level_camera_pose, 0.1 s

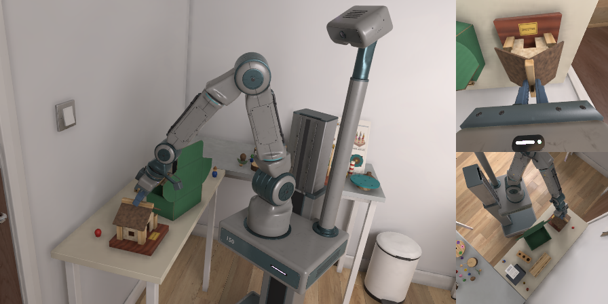R -249 609 1032, -45 89 10, -22 0 -98, 13. Base. Camera 758, 3 37 93, 100 -9 0
R438652508455589510478500402013 B500500500

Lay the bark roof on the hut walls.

R438654508455589510478500402000
